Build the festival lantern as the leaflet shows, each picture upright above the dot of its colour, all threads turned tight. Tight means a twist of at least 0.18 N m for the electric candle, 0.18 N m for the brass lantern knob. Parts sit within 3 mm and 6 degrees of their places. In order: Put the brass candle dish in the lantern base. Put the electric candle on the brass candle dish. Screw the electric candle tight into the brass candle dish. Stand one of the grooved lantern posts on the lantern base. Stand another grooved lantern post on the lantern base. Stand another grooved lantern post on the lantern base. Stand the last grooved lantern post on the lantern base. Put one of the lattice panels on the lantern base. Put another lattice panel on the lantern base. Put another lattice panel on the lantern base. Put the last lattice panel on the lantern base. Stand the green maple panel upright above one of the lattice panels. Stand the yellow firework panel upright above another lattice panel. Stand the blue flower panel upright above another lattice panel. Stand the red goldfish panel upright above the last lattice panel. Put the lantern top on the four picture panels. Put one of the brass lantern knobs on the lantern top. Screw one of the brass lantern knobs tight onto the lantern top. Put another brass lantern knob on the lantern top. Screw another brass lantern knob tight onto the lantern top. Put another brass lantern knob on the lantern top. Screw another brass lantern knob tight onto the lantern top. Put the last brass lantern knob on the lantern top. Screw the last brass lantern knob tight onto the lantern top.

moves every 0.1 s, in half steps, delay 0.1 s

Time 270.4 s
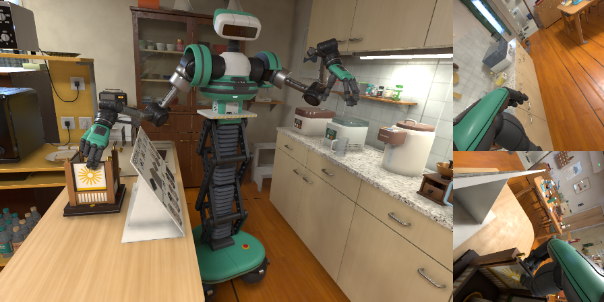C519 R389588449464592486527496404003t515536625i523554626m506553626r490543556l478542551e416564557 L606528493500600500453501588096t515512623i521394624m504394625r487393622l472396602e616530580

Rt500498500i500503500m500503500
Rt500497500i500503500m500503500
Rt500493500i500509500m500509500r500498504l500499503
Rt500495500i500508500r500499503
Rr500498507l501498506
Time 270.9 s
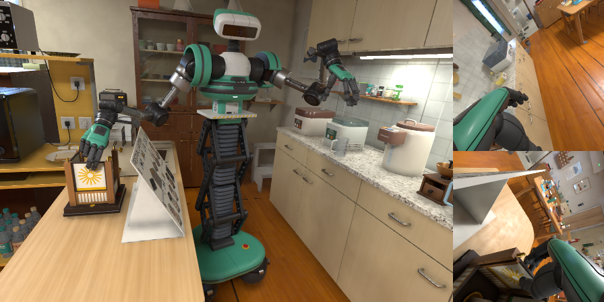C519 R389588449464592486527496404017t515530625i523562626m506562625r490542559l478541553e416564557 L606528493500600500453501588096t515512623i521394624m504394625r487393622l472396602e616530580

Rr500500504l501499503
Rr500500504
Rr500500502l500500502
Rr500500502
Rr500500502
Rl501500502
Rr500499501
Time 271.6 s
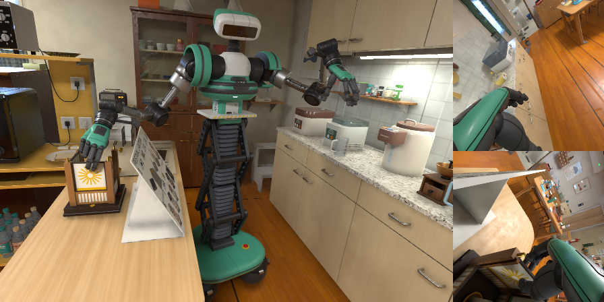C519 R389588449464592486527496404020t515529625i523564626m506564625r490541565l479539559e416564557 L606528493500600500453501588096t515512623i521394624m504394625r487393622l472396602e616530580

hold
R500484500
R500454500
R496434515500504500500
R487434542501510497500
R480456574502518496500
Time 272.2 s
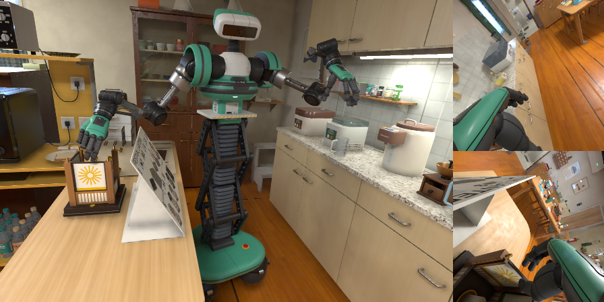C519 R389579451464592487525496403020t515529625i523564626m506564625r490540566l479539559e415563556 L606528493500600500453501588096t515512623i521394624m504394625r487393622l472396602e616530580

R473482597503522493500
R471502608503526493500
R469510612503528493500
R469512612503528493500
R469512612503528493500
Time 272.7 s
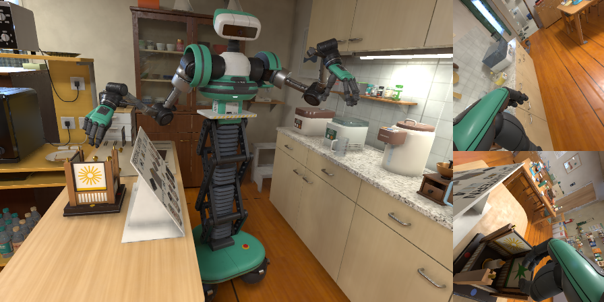C519 R382576476467594495505496400020t515529625i523564626m506564625r490540566l479539559e419566572 L606528493500600500453501588096t515512623i521394624m504394625r487393622l472396602e616530580

R471512611501528494500
R471512611501528494500
R469512612500526493500
R469510612500526493500
R469510612500528493500e542484566
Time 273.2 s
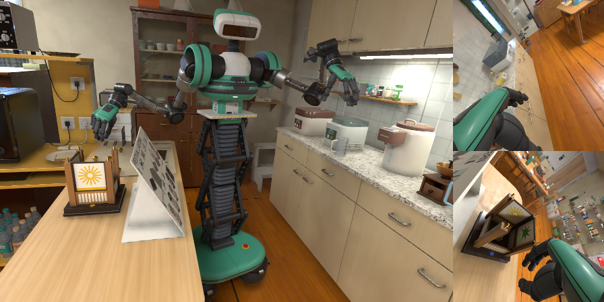C519 R374579504472596501481496402020t515529625i523564626m506564625r490540566l479539559e431567590 L606528493500600500453501588096t515512623i521394624m504394625r487393622l472396602e616530580

R469510612501528494500
R469510612501526494500e547488548
R471510611498526494500e558508514
R472512610498526494500e561526483
R473512607498526494500e555532461
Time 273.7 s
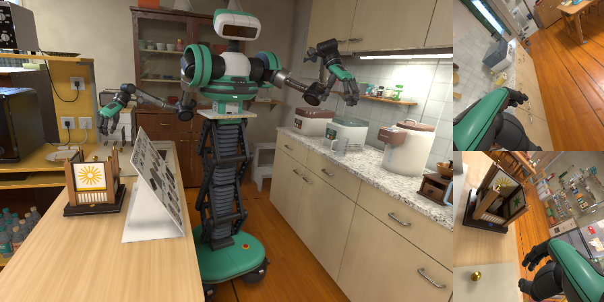C519 R367581533479597506458496409020t515529625i523564626m506564625r490540566l479539559e444565602 L606528493500600499453501588096t515512623i521394624m504394625r487393622l472396602e616530580

R473512607500526493500e540532452
R471512608498528494500e525528447
R470514609498528494500e511526445
R470512609498526494500e494522441
R470510609498526494500e478518442
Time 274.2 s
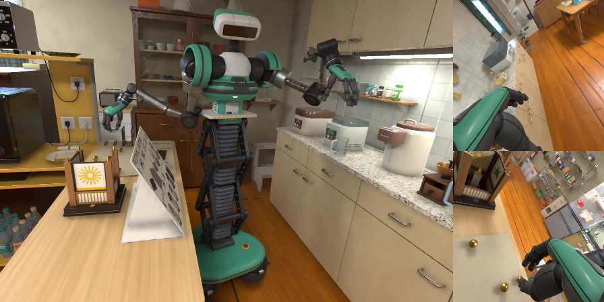C519 R359584562485599507438497422020t515529625i523564626m506564625r490540566l479539559e454573591 L606528493500600499453501588096t515512623i521394624m504394625r487393622l472396602e616530580

R470510609498526494500e466514446
R470512609497526495500e459504465
R470510609498526497500e463494496
R470510609498528497500e470486527
R469510612498528497500e473480547
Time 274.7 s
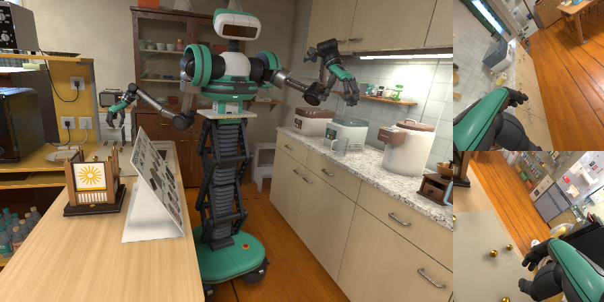C519 R352587590491599507421497439020t515529625i523564626m506564625r490540566l479539559e446575582 L605528493500600500453501588096t515512623i521394624m504394625r487393622l472396602e616530580

R469508612498528497500
R469508612496528498500
R469508612496528498500e476468557
R469510612496526498500e480460567
R471510611496526498500e481456565
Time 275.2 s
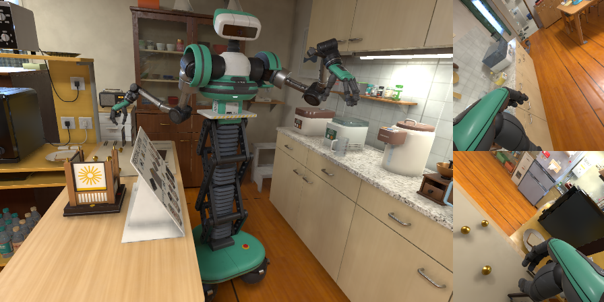C519 R343590622497600503408498461020t515529625i523564626m506564625r490540566l479539559e438566598 L605528493500600500453501588096t515512623i521394624m504394625r487393622l472396602e616530580

R471510608494526499500e476452557
R478518587497522499500e479462541
R487532549500512500500
R496534515
R497520499501502502500
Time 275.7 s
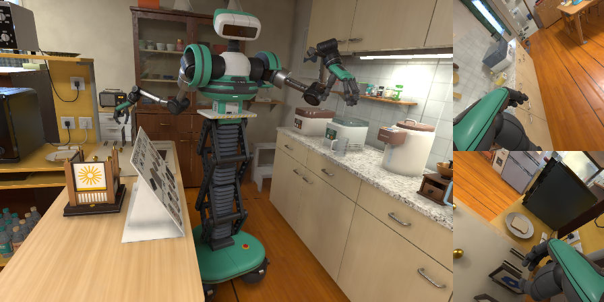C519 R339595639499600500403499475020t515529625i523564626m506564625r490540566l479539559e434559606 L606527494500600499453501588096t515512623i521394624m504394625r487393622l472396602e616530580

hold
hold
hold
R501522502
R501544502
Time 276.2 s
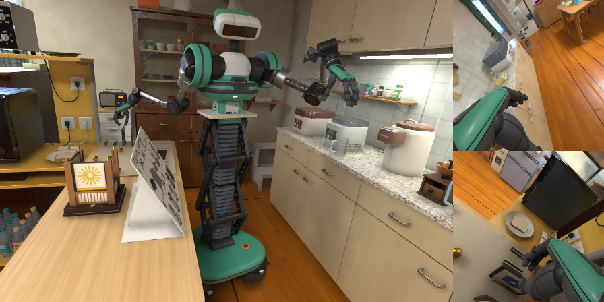C519 R338597639498600501403498476020t515529625i523564626m506564625r490540566l479539559e434559606 L606528493500600499453501588096t515512623i521394624m504394625r487393622l472396602e616530580

R502550499
R502540499
R502524499
R500510500
hold
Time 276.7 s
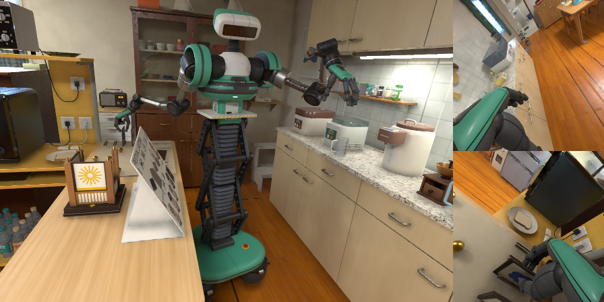C519 R339606639498600501403498476020t515529625i523564626m506564625r490540566l479539559e434560605 L606528493500600499453501588096t515512623i521394624m504394625r487393622l472396602e616530580

hold
Rt500503500i500496500m500497500
Rt500506500i500494500m500495500
Ri500494500m500495500
Rt500505500i500494500m500495500
Rt500505500i500494500m500495500
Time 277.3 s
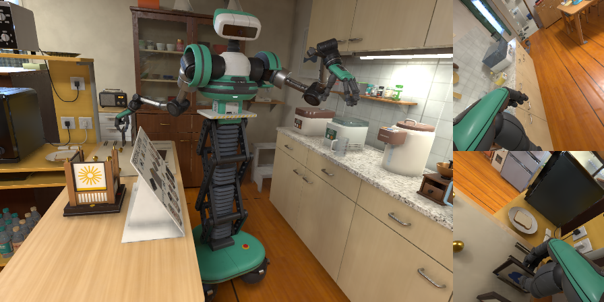C519 R338606639498600501403498476009t515534625i523558626m506559626r490540566l479539559e434560605 L606528493500600499453501588096t515512623i521394624m504394625r487393622l472396602e616530580

Rt500505500i500494500m500495500
Rt500505500i500494500m500494500
Rt500503499i500497499m500499499
Rt501508497i499496498m500498498r500500499l500500499
Rt501514495i498494497m500496497r500500497l500500497
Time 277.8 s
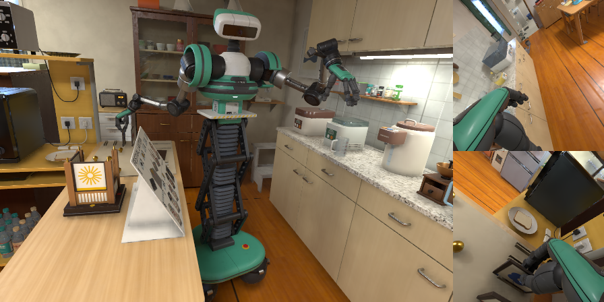C519 R339606639498600501403498476002t515537625i524553626m506554626r490540566l479539559e434560605 L606528493500600499453501588096t515512623i521394624m504394625r487393622l472396602e616530580

R500496500t501514495i498493497m500495497
R500470500t501514495i498492497m500494497r500500497l501500497
R500444500r500500497l501501498
R498436501l501501498e497494507
R500448500r500500497l500500498
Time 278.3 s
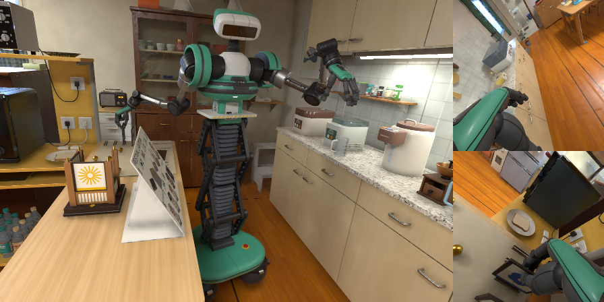C519 R339599639498600501403498476000t515539624i524554626m507554625r490540561l479540555e434560606 L605528493500600499453501588096t515512623i521394624m504394625r487393622l472396602e616530580

R500468500
Rr500501497l500500498
hold
hold
R504484481500494500500t502513495r500501498l500501499
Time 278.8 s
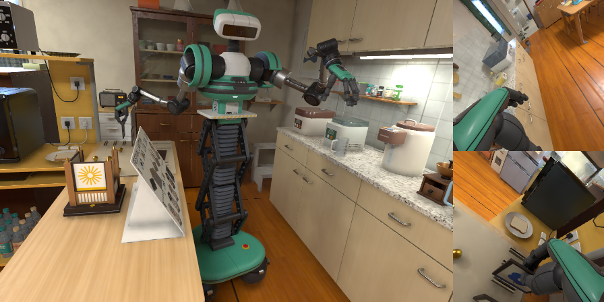C519 R339594639498600501403498476000t515539624i524553626m507554625r490541558l479540553e434559606 L606528493500600499453501588096t515512623i521394624m504394625r487393622l472396602e616530580

R510468457500488500500
R519464427500480500500e513524477
R525468404500474500500r499502499l500501499e512532461
R526472391499470498500e510534455
R528472390499470498500e510528457
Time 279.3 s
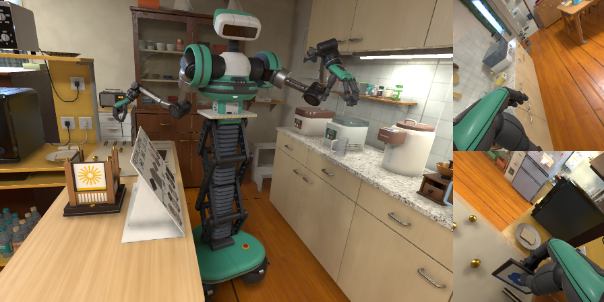C519 R343587623497600501408498461000t515539624i523553626m507554625r490543556l478542551e437563602 L606527493500600499453501588096t515512623i521394624m504394625r487393622l472396602e616530580

R528474390499470498500e507526457
R528472390497470499500e507522464
R528472390497468499500e506518469
R529472392499470498500e507512478
R528472390499470498500e508506487
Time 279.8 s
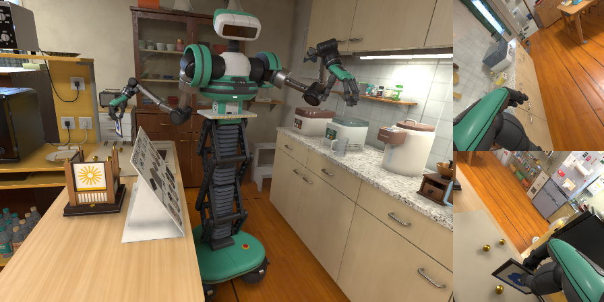C519 R350580596497600500421498439000t515539624i523553626m507554625r489543556l478542551e440570592 L606528493500600499453501588096t515512623i521394624m504394625r487393622l472396602e616530580

R528472390499470498500e504506488
R528472390496468498500e497508481
R528472390497468499500e491508475
R528472390499470498500
R529472389499470498500
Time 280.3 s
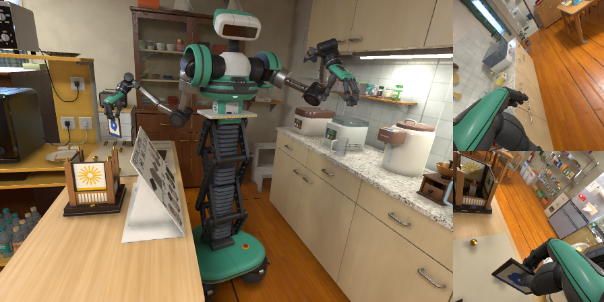C519 R359572565497600500442498418000t515539624i523553626m507554625r489543556l478542551e440572586 L606528493500600499453501588096t515512623i521394624m504394625r487393622l472396602e616530580

R528472390497470499500
R528472390497470499500
R529472392499470498500
R529470392499470498500
R527470393497470499500e462488490
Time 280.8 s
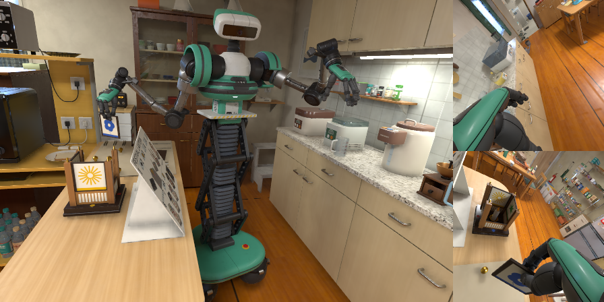C519 R366566540498600499463499407000t515539624i523553626m507554625r489543556l478542551e435572581 L606528493500600499453501588096t515512623i521394624m504394625r487393622l472396602e616530580

R525470394498472501500e455476511
R525472394498472501500e445468518
R527472393497472499500e436458516
R527472393497470499500e432458500
R527472393497470499500e437464470
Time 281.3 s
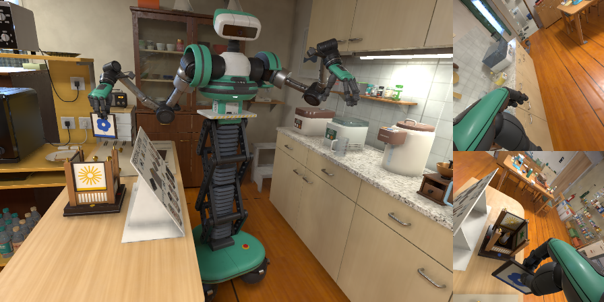C519 R373559512499600499489499401000t515539624i523553626m507554625r489543556l478542551e422565582 L606528493500600499453501588096t515512623i521394624m504394625r487393622l472396602e616530580

R528472390497470499500
R528472390497472499500
R527472393497472499500
R525478401497474499500
R518500433497482499500
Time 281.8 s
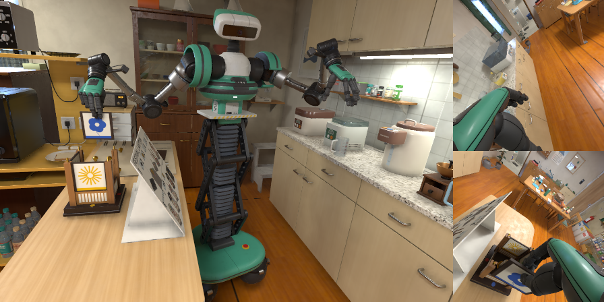C519 R381552485499600499515499401000t515539624i523553626m507554625r489543556l478542551e407557569 L606528493500600500453501588096t515512623i521394624m504394625r487393622l472396602e616530580

R508522468497492499500
R502524492
R499510498498500501500
Rt503513496m499495498
hold
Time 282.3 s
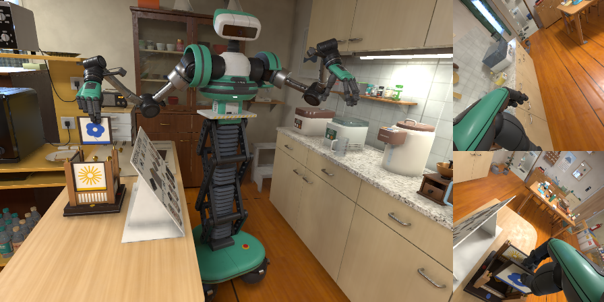C519 R383555478499600498521498402000t515539624i523553626m507554625r489543556l478542551e405555564 L606527493500600499453501588096t515512623i521394624m504394625r487393622l472396602e616530580

R498502501
R498508504496500501500
R496514508493500500500
R497518507
R501518504
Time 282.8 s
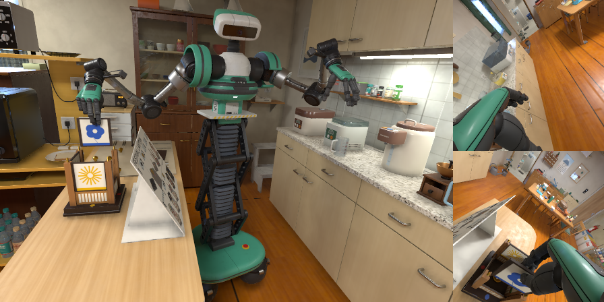C519 R382558479499600495521495402000t515539624i524554626m506554625r489543556l478542551e407557566 L606528493500600500453501588096t515512623i521394624m504394625r487393622l472396602e616530580

R500518500
R500518500
R500520500
R500518500
R500510500
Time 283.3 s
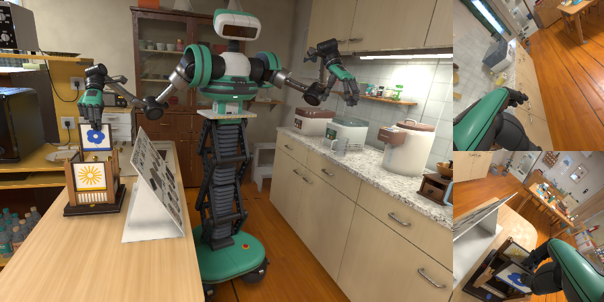C519 R382563479499600495521495402000t515539624i524554626m506554625r489543556l478542551e409559567 L606528493500600500453501588096t515512623i521394624m504394625r487393622l472396602e616530580

hold
hold
R500522500
R500544500
R501556502
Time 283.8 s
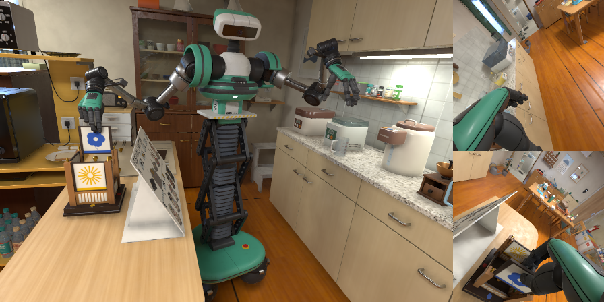C519 R382568479499600495521495402000t515539624i524554626m506554625r489543556l478542551e411560568 L606528493500600499453501588096t515512623i521394624m504394625r487393622l472396602e616530580

R500556500
R500558500
R500558500
R501554502
R500550500
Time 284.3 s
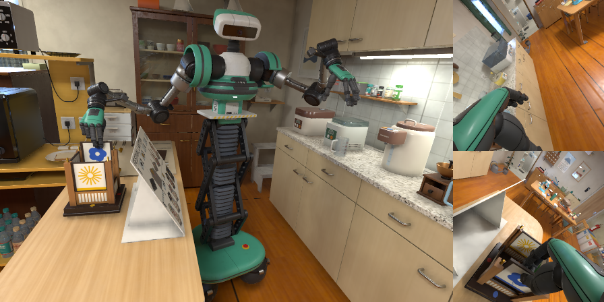C519 R382581479499600495521495402000t515539624i524554626m506554625r489543556l478542551e415563571 L606528493500600499453501588096t515512623i521394624m504394625r487393622l472396602e616530580

R500540500
R500526500
R500512500
R500504500
hold
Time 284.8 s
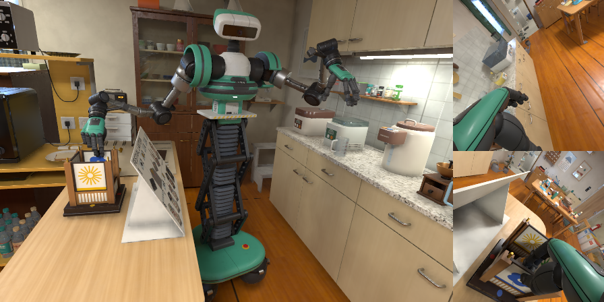C519 R382588479499600494521495402000t515539624i524554626m506554625r489543556l478542551e417565572 L606528493500600499453501588096t515512623i521394624m504394625r487393622l472396602e616530580

hold
Rt501507498i499496499m500497499
Rt501500500i500499500m500499500
Rt500499500i500501500m500501500
Rt500498500i500502500m500502500
Rt500498500i500503500m500503500
Rt500498500i500503500m500503500
Rt500492500i500510500m500508500r500498504l501498502
Rt500494500i500508500r500499503l500499503
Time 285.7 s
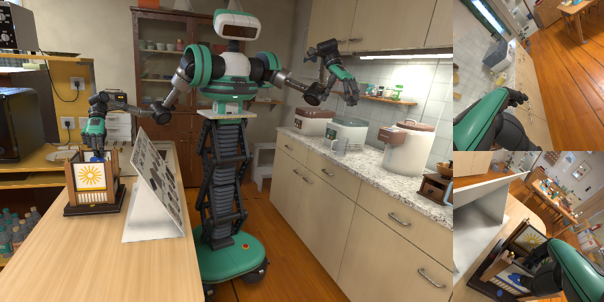C519 R382588479499600495521495402008t515535625i524558626m506558625r489543556l478542551e417565572 L606528493500600500453501588096t515512623i521394624m504394625r487393622l472396602e616530580

Rr500498507l501498506
Ri500501499r500500504l500499504
Rr500500504
Rr500500502l500500502
Rr500500502
Rl501500502
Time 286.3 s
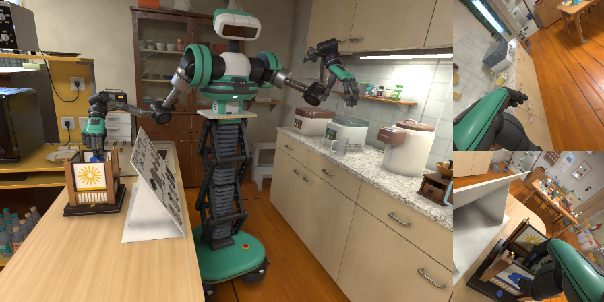C519 R382588479499600494521495402020t515529625i524564625m506565626r490541564l478540558e417565572 L606528493500600500453501588096t515512623i521394624m504394625r487393622l472396602e616530580

Rr500500501
Rr500499501
hold
R499484503r500499501
R499456506500502500500
R494446531500508500500
R486460572502520496500
R481480604502528492500
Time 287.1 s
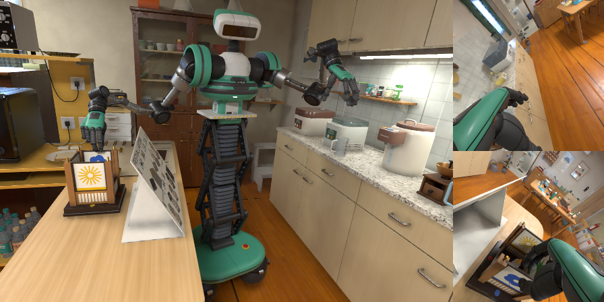C519 R381582481499600494519495402020t515529625i524564625m506565626r490540566l479540559e416564573 L606528493500600500453501588096t515512623i521394624m504394625r487393622l472396602e616530580

R478488615502530492500
R478490615502530492500
R478490615502530492500
R480492614502530492500
R478492615502530492500
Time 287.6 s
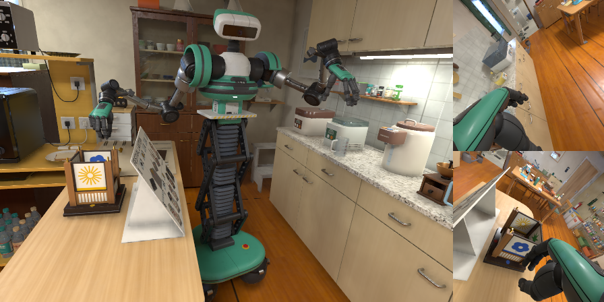C519 R375577512505600494490495401020t515529625i524564625m506565626r490540566l479540559e429565593 L606528493500600499453501588096t515512623i521394624m504394625r487393622l472396602e616530580

R478492615501530490500e549506530
R478494615501530490500e551522497
R482498613499530491500e549530472
R482502613500530493500e537530461
R482504613500528493500e522526457
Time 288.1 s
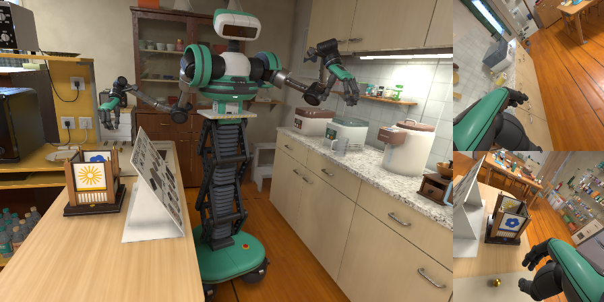C519 R371576538510599491466495406020t515529625i524564625m506565626r490540566l479540559e439569595 L606527493500600499453501588096t515512623i521394624m504394625r487393622l472396602e616530580

R479506613499528491500e505520453
R479508613499530491500e497510471
R480510614499530491500e497498499
R480514617497530492500e494494513
R480514617497530492500e492490520
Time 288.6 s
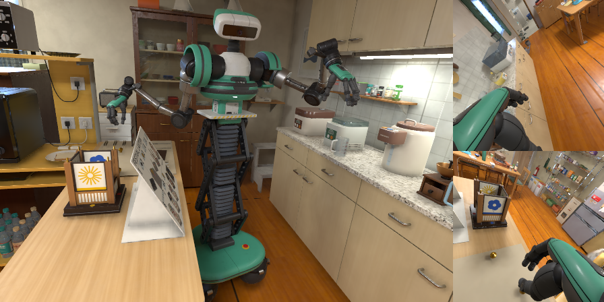C519 R365577567513598486442496419020t515529625i524564625m506565626r490540566l479540559e442572587 L605528493500600500453501588096t515512623i521394624m504394625r487393622l472396602e616530580

R480518614497530492500e491488526
R479520613498530494500
R479522613497530495500e498478544
R480522614497530495500e506470559
R481524616495530496500e507464565
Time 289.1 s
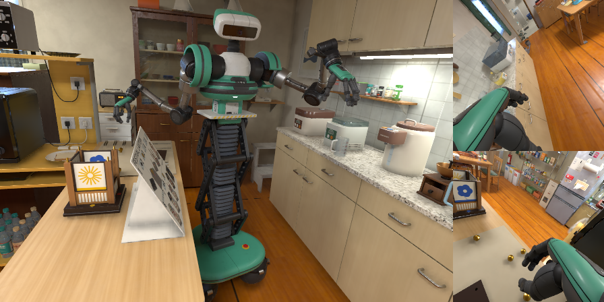C519 R360582596515596478422498437020t515529625i524564625m506565626r490540566l479540559e440569595 L606528493500600500453501588096t515512623i521394624m504394625r487393622l472396602e616530580

R481526616495530496500e504462560
R482526613495530496500e498460554
R482526613496530498500e491458547
R482526610496530498500e483456543
R481526609496530498500e475450538
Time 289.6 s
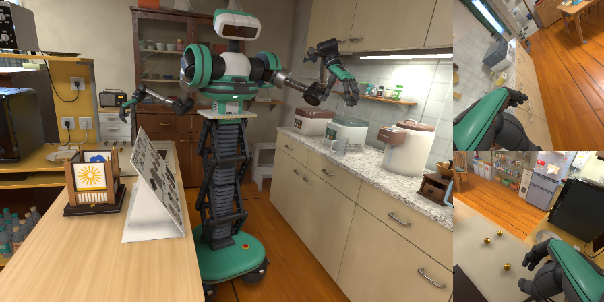C519 R355588625512594469409498459020t515529625i524564625m506565626r490540566l479540559e440558610 L606528493500600500453501588096t515512623i521394624m504394625r487393622l472396602e616530580

R486532587496524498500e473458528
R492540549499514498500
R497538517
R498522501503502501500
hold
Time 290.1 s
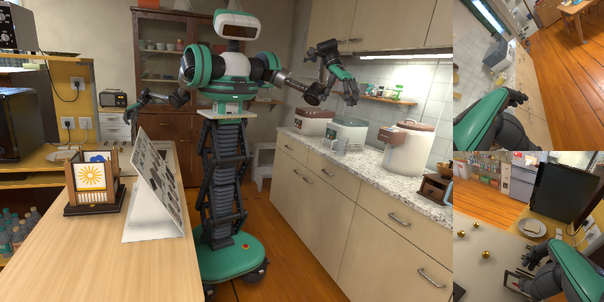C519 R352596643509593464403499475020t515529625i524564625m506565626r490540566l479540559e434550616 L606528493500600499453501588096t515512623i521394624m504394625r487393622l472396602e616530580

hold
hold
R501522502
R503542501
R502550499500502500500
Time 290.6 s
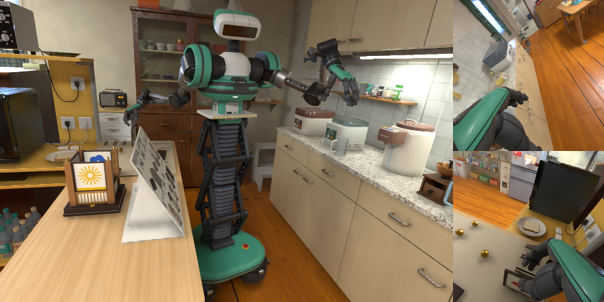C519 R352598643508593465403499475020t515529625i524564625m506565626r490540566l479540559e434550615 L606528493500600499453501588096t515512623i521394624m504394625r487393622l472396602e616530580

R499540498
R499524498
R500508500
hold
hold
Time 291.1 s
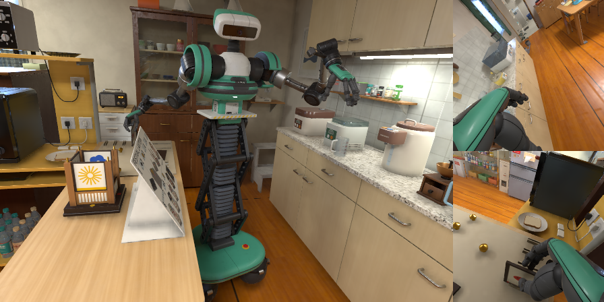C519 R352607643508593465403499476020t515529625i524564625m506565626r490540566l479540559e433551614 L605528493500600500453501588096t515512623i521394624m504394625r487393622l472396602e616530580

hold
Rt500504500i500498500m500497500
Rt500506500i500496500m500494500
Rt500506500i500496500
Rt500506500i500496500m500494500
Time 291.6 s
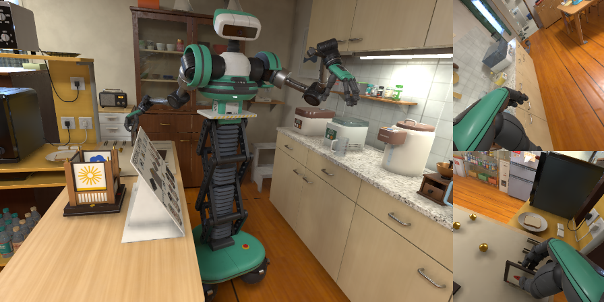C519 R352607643508593465403499476013t515533625i524562625m506561626r490540566l479540559e433551614 L606528493500600499453501588096t515512623i521394624m504394625r487393622l472396602e616530580

Rt500505500i500496500m500494500
Rt500505499i500496500m500494499
Rt500506499i500495500m500494499
Rt500501499i500495500m500499499
Ri500495500
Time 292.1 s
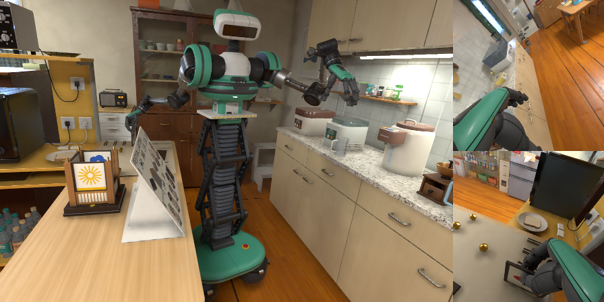C519 R352607643508593465403499476002t515538625i524556626m507555626r490540566l479540559e433551614 L606528493500600499453501588096t515512623i521394624m504394625r487393622l472396602e616530580

Rt500505499i500499500m500497499
Rt501511497i499498499m499494498r500500499l500500499
Rt501516495i498496498m499493497r500500497l500500497
R500494500t501516494i498494497m499492496l501500497
R500472500t501515495r500500497
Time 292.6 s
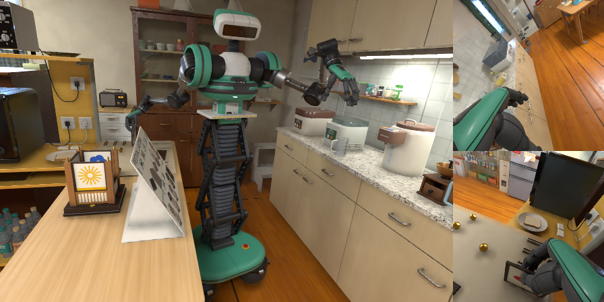C519 R352607643508593465403499476001t515539625i523555626m506554626r490540564l478540557e433551614 L606528493500600499453501588096t515512623i521394624m504394625r487393622l472396602e616530580

R500446500r500500497l501501498
R498438501l500500498
R500446500r500500497l500500498
R500468500r500501497l500500498
hold
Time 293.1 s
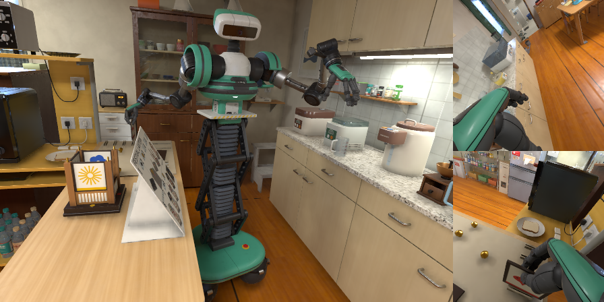C519 R352595643508593465403499476000t515539625i523555625m506554626r490540560l479540554e436551616 L606528493500600499453501588096t515512623i521394624m504394625r487393622l472396602e616530580

Rr500501498l500501498
hold
R501496497
R502480482500496500500r500501499l500501499
R503466462500494500500
